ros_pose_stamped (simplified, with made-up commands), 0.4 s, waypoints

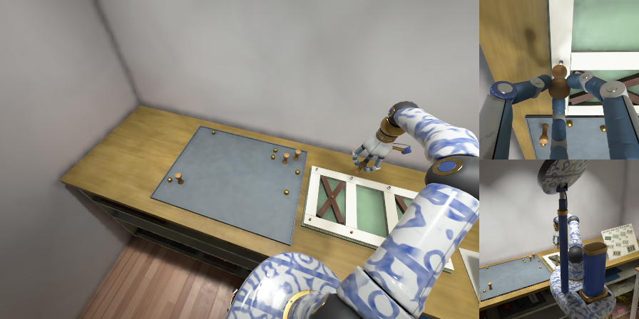R 645 -132 133, 0 1 -100, -86 50 1, 23, tips 0 -19 146, 17 9 146, -17 9 146. Base. Camera 12 175 773, 60 21 -78, 33 -94 0
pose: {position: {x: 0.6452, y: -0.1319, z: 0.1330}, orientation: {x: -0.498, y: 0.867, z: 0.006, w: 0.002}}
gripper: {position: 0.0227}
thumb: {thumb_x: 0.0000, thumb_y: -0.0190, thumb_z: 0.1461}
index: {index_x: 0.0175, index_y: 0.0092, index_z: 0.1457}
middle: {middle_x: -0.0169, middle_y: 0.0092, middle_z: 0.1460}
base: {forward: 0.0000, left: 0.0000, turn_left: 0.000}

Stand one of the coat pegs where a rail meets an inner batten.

pose: {position: {x: 0.6455, y: -0.1311, z: 0.1329}, orientation: {x: -0.498, y: 0.867, z: 0.005, w: 0.002}}
gripper: {position: 0.0081}
thumb: {thumb_x: 0.0000, thumb_y: -0.0090, thumb_z: 0.1419}
index: {index_x: 0.0062, index_y: 0.0026, index_z: 0.1398}
middle: {middle_x: -0.0048, middle_y: 0.0007, middle_z: 0.1391}
base: {forward: -0.0004, left: -0.0039, turn_left: 0.000}
